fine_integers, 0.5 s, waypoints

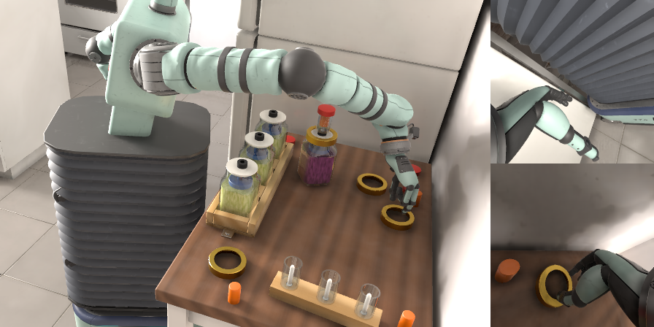R 628 -360 867, -1 1 -100, 24 -97 -1, 21, tips 12 16 104, 13 62 105, 5 36 62. L 53 285 513, 0 0 -100, -65 76 0, 81, tips 13 10 103, 18 -89 104, 3 -89 105. Base. Camera 183 -1212 1521, 9 83 -55, 100 -5 8
62818,-35971,86689,-31122,-3791,147,2089,1233,1589,10446,1278,6248,10510,502,3627,6220,5302,28509,51314,10801,-29491,22,8060,1270,1029,10332,1783,-8899,10427,341,-8949,10526,0,0,0

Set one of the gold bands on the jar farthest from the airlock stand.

63516,-36438,85690,-31151,-3846,6,2080,1221,1611,10445,1270,6215,10509,499,3632,6281,5284,28521,51299,10802,-29489,16,8060,1268,1024,10334,1784,-8896,10429,341,-8945,10527,1,23,4
